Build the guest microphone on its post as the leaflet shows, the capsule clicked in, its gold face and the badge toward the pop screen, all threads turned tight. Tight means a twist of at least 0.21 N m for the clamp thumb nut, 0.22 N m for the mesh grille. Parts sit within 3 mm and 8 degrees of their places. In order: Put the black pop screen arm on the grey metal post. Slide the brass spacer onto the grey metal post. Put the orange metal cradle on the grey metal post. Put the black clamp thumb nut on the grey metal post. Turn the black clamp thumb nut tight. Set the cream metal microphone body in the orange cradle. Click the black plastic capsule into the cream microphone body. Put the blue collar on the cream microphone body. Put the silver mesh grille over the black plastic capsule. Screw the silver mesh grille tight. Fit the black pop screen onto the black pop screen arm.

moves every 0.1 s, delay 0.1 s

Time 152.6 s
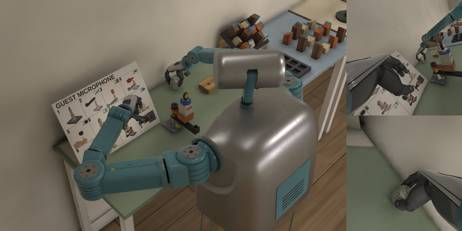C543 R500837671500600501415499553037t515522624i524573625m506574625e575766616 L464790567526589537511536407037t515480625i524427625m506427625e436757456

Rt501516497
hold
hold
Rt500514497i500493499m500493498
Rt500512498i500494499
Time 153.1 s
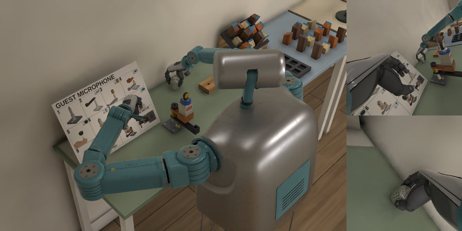C543 R500837671500600501415499553036t515521624i524572625m506573625e575766616 L464790567526589537510536407037t515480625i524427625m506427625e436757456

Rt500510498i500495499m500494499
Rt500509498i499496499m500495499
Rt500509498
R500494500t500508499m500496499
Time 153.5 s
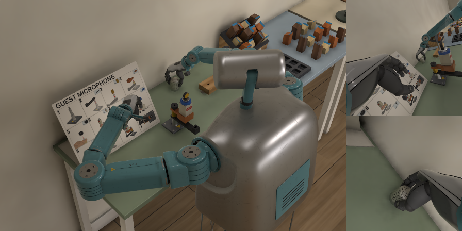C543 R500837671500600501415499553037t515521624i524572625m506573626e575766616 L464790567526589537510536407037t515480625i524427625m506427625e436757456

R501483499500498500500t501511498m500495498
R502470493500495500500t501513498i499494499m500493498e515478509
R503460484500492500500t501514497e523470512
R504455474500489500500t501515497i499493499m500492498
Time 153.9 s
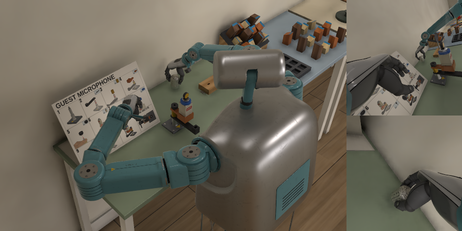C543 R500830670499600501413499550037t515521624i524572625m506573625e578762618 L464790567526589537511536407037t515480625i524427625m506427625e436757456

R505456467500488500500
R506457463499488500500
R506460459499487500500t501513498i500494499m500493498
R506462457500487500500
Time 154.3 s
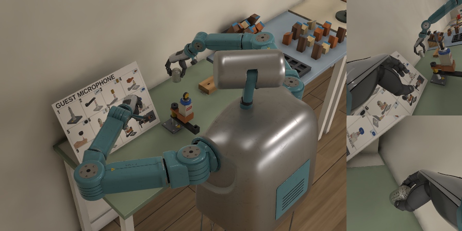C543 R502811657499600501406499535036t515521624i524572625m507573625e591750622 L464790567526589537510536407037t515480625i524427625m506427625e436757456

R506463456500488499500e518480500
R506464455499488499500t500511498i499495499m499494499e515481499
R506466454499487500500t500510498i499496499e515482498
R507468454499487500500t500509498m500495499
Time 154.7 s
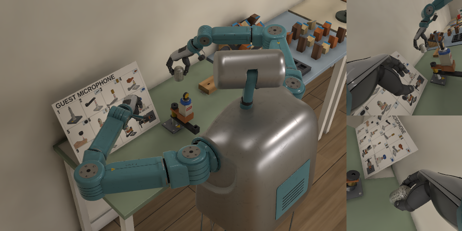C543 R505796639499600502402499518037t515521625i524572625m507573625e600742622 L464790567526589537510536407037t515480625i524427625m506427625e436757456

R507468453499487500500
R507469451499487500500t501508499
R507471450500488500500t501511498m500494498
R507474450500488500500t501513498i499495499m500493498
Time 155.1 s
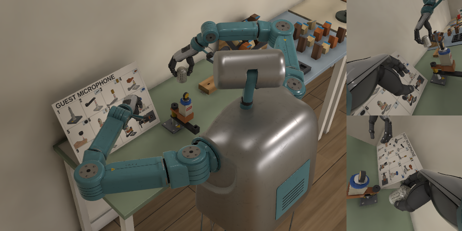C543 R508783619498600501400498499037t515520624i524572625m507573626e604736621 L464790567526589537510536407037t515480625i524427625m506427625e436757456

R507477449499488500500t501514497e499487497
R506487455499489499500i499494499e497490498
R504500466500491500500e497495499
R502510480499494500500e498503501
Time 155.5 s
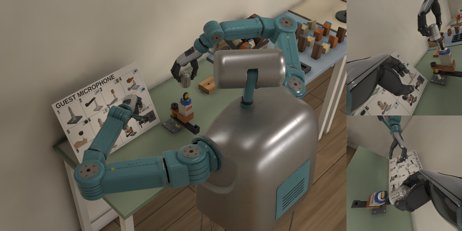C543 R510773598498600502402498483037t515521624i524572625m507573625e605731620 L464790567526589537510536407037t515480625i524427625m506427625e436757456

R501510492t500513498
R500506498
hold
hold
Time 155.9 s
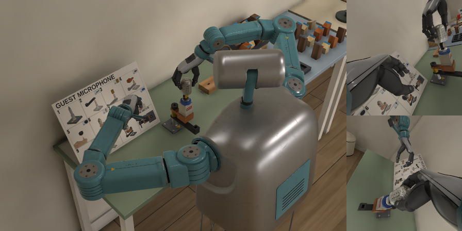C543 R511777593498600501403498477037t515521624i524572625m507573625e604732620 L464790567526589537510536407037t515480625i524427625m506427625e436757456

Rt501511498i500495499m499494498
Ri500496499
Rt501510498m500495498
hold
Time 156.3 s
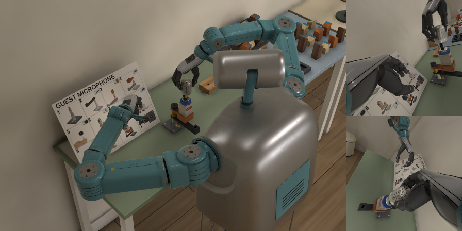C543 R511777593498600501403498477037t515521625i524572625m506573625e604732620 L464790567526589537510536407037t515480625i524427625m506427625e436757456

Rt500511498
Rt500514497i499494499m500493498
Rt501516497i499493499m499492498
hold
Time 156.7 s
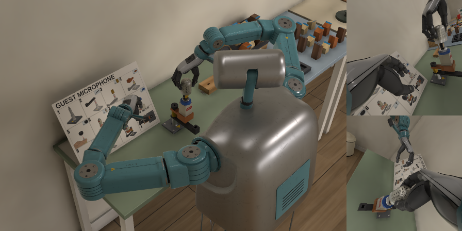C543 R511777593498600501403498477037t515521624i524572625m506573625e604732620 L464790567526589537511536407037t515480625i524427625m506427625e436757456

hold
R500501500501500499500t501515497m500492498
R500502500501500498500
R499503500t501513497i499494499m500493498
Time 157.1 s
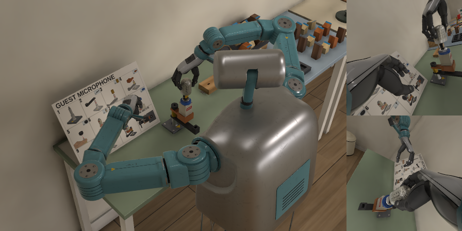C543 R511777593499600501403499477036t515521624i524572625m506573625e604732620 L464790567526589537510536407037t515480625i524427625m506427625e436757456

R499504500t501512498
R500506501
R501506500
R500506500
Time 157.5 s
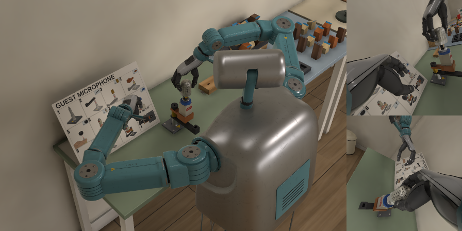C543 R511779593500600502403500477037t515521624i524572625m506573625e603733620 L464790567526589537510536407037t515480625i524427625m506427625e436757456

R500506500
R500506500
R500506500
R500506500
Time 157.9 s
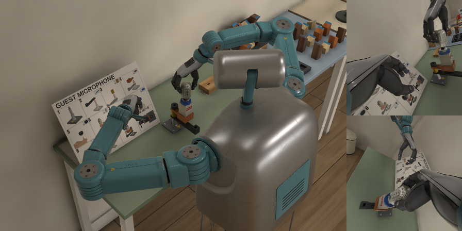C543 R511782593500600502403500477037t515521624i524572625m506573625e603734620 L464790567526589537510536407037t515480625i524427625m506427625e436757456

R500506500
R500505500
R500505500
R500506500
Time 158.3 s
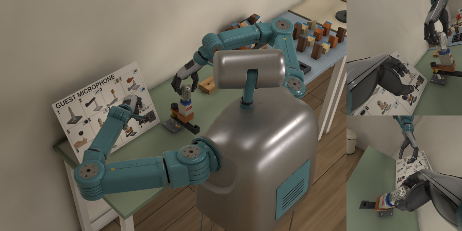C543 R511784593500600502403500477037t515521624i524572625m506573625e603735621 L464790567526589537510536407037t515480625i524427625m506427625e436757456

R500506500
R500506500
R500505500
R500504500
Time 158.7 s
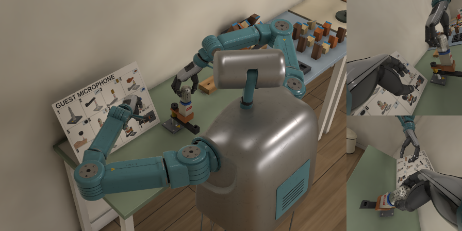C543 R511787593500600501403500477037t515521624i524572625m506573625e603736621 L464790567526589537511536407037t515480625i524427625m506427625e436757456

hold
Rt500512498i500495499m501494499
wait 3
Rt499511498
hold
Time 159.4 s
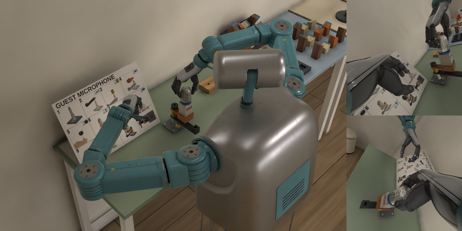C543 R511787593499600502403500478037t515521624i524572625m507573625e603737621 L464790567526589537510536407037t515480625i524427625m506427625e436757456

Ri499496499
Rt500510498
hold
R500501500500509500500t500512498
R500501500501526500500t500514497i499495499m499493498
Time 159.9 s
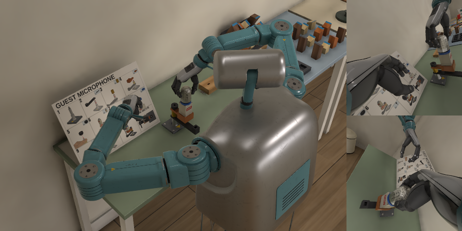C543 R511787593499600502403500478037t515520624i524572625m507573625e603737621 L464790567526589537510536407037t515480625i524427625m506427625e436757456

R501501500501539499500t501515497i499494499e490485497
R500501500500546500500t502515497
R500501500500548501500m500492498
R500501500500548501500e463485493
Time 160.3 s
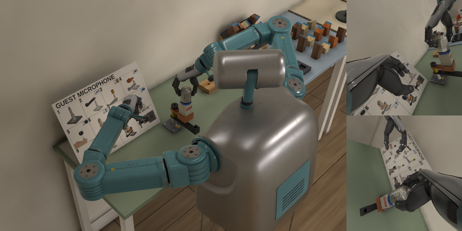C543 R511788593501600502404501526036t514521624i524572625m506573625e599732620 L464790567526589537511536407037t515480625i524427625m506427625e436757456

R499501500500548500500
R500501500501549500500
R500501500501549500500
R500501500500548500500e455492481
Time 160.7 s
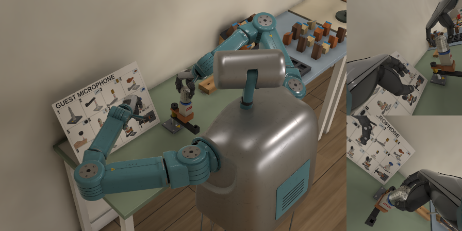C543 R511788593501600501443500582036t515521624i524572625m506573625e582727616 L464790567526589537511536407037t515480625i524427625m506427625e436757456

R500501500500548499500t501509499i499496500m500495499e459479474
R500501500500548499500t500502500i500499500m500499500e464473470
R500501500500532500500t500499500i500501500m500501500
R500501500500493500500t500499500i500502500m500502500e504492498
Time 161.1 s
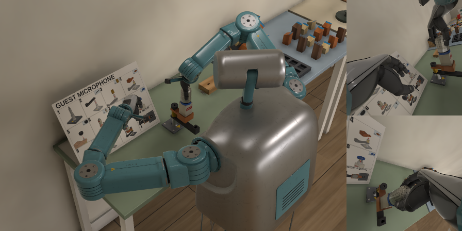C543 R511788593502600500510500599037t514520624i524572625m506573625e565720607 L464790567526589537510536407037t515480625i524427625m506427625e436757456

R501501500500459500500t500498500i500502500m500502500
R501500500500445500500t500498500i500503500m500502500
R500499500500443500500t500495500i500504500m500504500e549506522
R500499500500442500500t500496500i500504500
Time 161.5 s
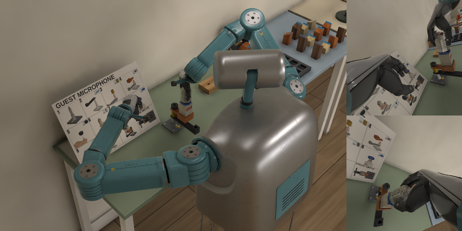C543 R511788593502600501472500596042t514518625i524575625m506576625e573718610 L464790567526589537510536407037t515480625i524427625m506427625e436757456

R500499500499443501500t501498500e556515518
R501500500499445501500
R500499500500448501500
R500499500500453500500e527512505
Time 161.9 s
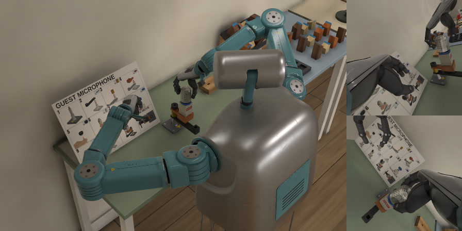C543 R511788593501600501411501545049t515515625i524578625m506579625e595724617 L464790567526589537510536407037t515480625i524427625m506427625e436757456

R499499501499457500500
R499499501499459501500
R499500502499459501500e500526506
R499500501499459500500e491536508
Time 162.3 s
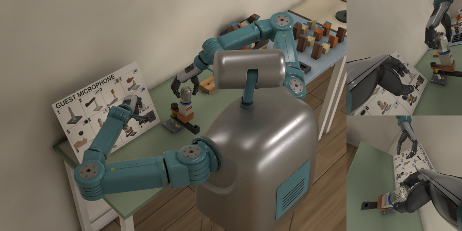C543 R511788593501600501402501482049t515515624i524579625m506579625e602729619 L464790567526589537510536407037t515480625i524427625m506427625e436757456

R500500501500456500500t500506500i500495500m500495500
R500500500500449500500
R500500500500445500500i500495500m500495500
R500501499500443499500t500501500i500499500m500499500
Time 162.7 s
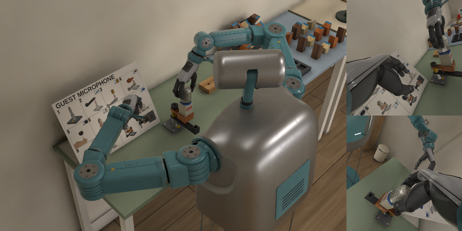C543 R511788593500600501433501426042t515518625i524575625m506575625e595741622 L464790567526589537511536407037t515480625i524427625m506427625e436757456

R499500499500467499500t500507499i499497500m500497499
R499500500500511499500t501514497i499494499m500494498
R501500501501544500500t501517496i499492498m500493497e537490505
R502500501501556500500t501514497m500494498
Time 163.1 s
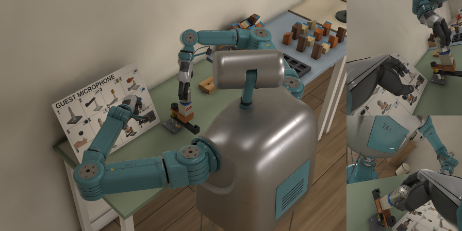C543 R510788593500600500466500406038t515521624i524574625m506574625e585745621 L464790567526589537511536407037t515480625i524427625m506427625e436757456

R500500500500555501500t501514497m500493499
R499500499500550501500m500493499e528479498
R500499500500546501500
R500499500500543501500t502515497i499493499
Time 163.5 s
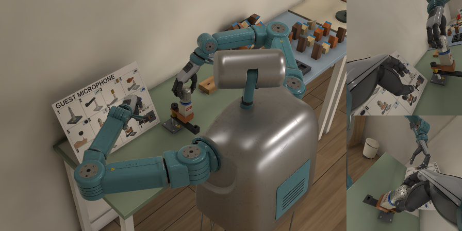C543 R511788593501600500410501456036t515522624i524573625m507573625e601738621 L464790567526589537510536407037t515480625i524427625m506427625e436757456

R500500500500542500500e498477495
R500500499500543500500
R500500499500546500500
R500500500500549501500e469484494
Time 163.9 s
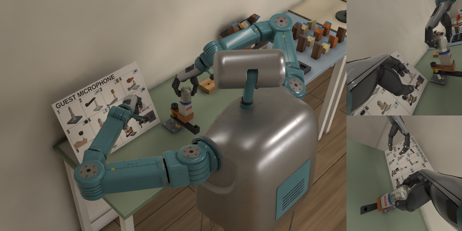C543 R511788593501600501401501517036t515522624i524574625m507573625e601729619 L464790567526589537511536407037t515480625i524427625m506427625e436757456

R499500500500553501500
R499500500500556500500
R499500500500557500500e446487482
R500500500500557500500t502512497i499494499m500495498
